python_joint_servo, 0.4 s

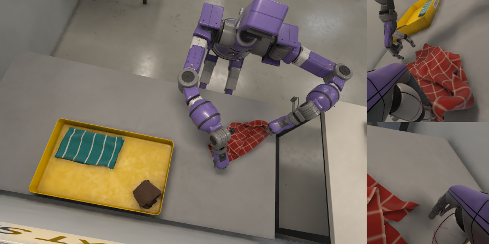R joints 121 11 -83 55 80 -67 6, 671 4 838, -15 -13 -98, 77 61 -19, 39, tips 15 11 124, 13 87 125, 6 43 74, -10 40 66. L joints 122 80 -86 119 101 -56 -17, 463 242 869, 0 0 -100, -59 81 0, 0, tips 16 -42 125, 16 -53 126, 7 -45 63, -10 -43 55. Torso joints 290. Base. Camera 939 -239 1882, -38 4 -93, -20 97 12
right.servo_j([2.110, 0.193, -1.446, 0.963, 1.398, -1.174, 0.099])
right.gripper.move(0.039)
right.move_thumb(0.015, 0.011, 0.124)
right.move_index(0.013, 0.087, 0.125)
right.move_middle(0.006, 0.043, 0.074)
right.move_ring(-0.010, 0.040, 0.066)
left.servo_j([2.133, 1.394, -1.493, 2.080, 1.760, -0.981, -0.302])
left.gripper.move(0.000)
left.move_thumb(0.016, -0.042, 0.125)
left.move_index(0.016, -0.053, 0.126)
left.move_middle(0.007, -0.045, 0.063)
left.move_ring(-0.010, -0.043, 0.055)
torso.move(0.290)
base.move(0.000, 0.000, 0.000)

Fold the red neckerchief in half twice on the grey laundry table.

right.servo_j([2.157, 0.296, -1.498, 1.297, 1.107, -1.183, 0.792])
right.gripper.move(0.037)
right.move_index(0.015, 0.082, 0.125)
left.servo_j([2.133, 1.394, -1.493, 2.080, 1.759, -0.982, -0.301])
left.move_thumb(0.018, -0.070, 0.113)
left.move_index(0.022, -0.024, 0.112)
left.move_ring(-0.010, -0.042, 0.056)
